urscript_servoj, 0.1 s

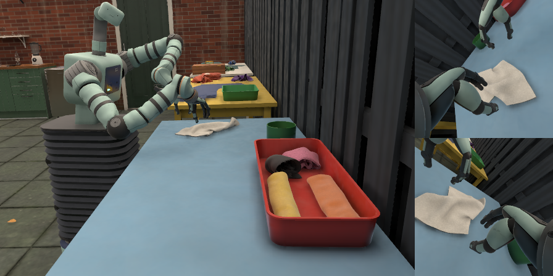R joints 47 36 -11 100 94 -96 8, 565 -154 96, 9 12 -99, 54 83 15, 43, tips 13 11 104, 18 67 105, 3 68 106. L joints 118 33 -103 117 80 -83 139, 464 -25 97, 5 0 -100, -99 9 -5, 44, tips 13 -11 105, 18 -67 105, 3 -67 105. Torso joints 189. Base. Camera 771 -1546 425, -12 95 -29, 99 12 -4
servoj([0.8181, 0.6302, -0.1944, 1.7399, 1.6375, -1.6702, 0.1457]) # right
rq_move(118) # right
set_thumb([0.013, 0.011, 0.104]) # right
set_index([0.018, 0.067, 0.105]) # right
set_middle([0.003, 0.068, 0.106]) # right
servoj([2.0653, 0.5806, -1.8023, 2.0333, 1.3911, -1.4538, 2.4338]) # left
rq_move(117) # left
set_thumb([0.013, -0.011, 0.105]) # left
set_index([0.018, -0.067, 0.105]) # left
set_middle([0.003, -0.067, 0.105]) # left
set_torso([0.189])
set_base([0.000, 0.000, 0.0000])

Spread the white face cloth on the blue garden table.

servoj([0.8635, 0.6104, -0.2270, 1.6538, 1.7227, -1.7023, 0.0158]) # right
rq_move(117) # right
set_middle([0.003, 0.067, 0.105]) # right
servoj([2.0787, 0.5116, -1.8170, 1.9788, 1.4604, -1.5089, 2.5432]) # left
set_thumb([0.012, -0.011, 0.105]) # left
